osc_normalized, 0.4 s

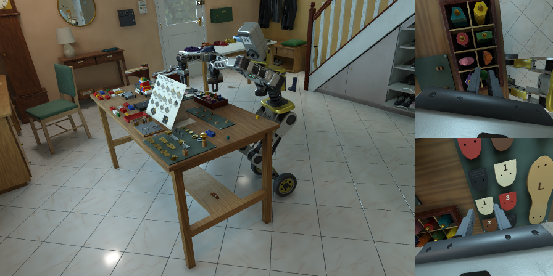R 501 -400 921, -1 0 -100, 19 -98 0, 42. L 354 -119 919, -6 -29 -96, -98 18 1, 17. Base. Camera 1158 1874 1609, -30 -84 -45, -92 37 -8

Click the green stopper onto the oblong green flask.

[0.000, 0.000, 0.000, 0.000, 0.000, 0.000, 0.24, -0.011, -0.468, -0.026, 0.002, 0.002, 0.165, 1.00, 0.000, 0.000, 0.000]
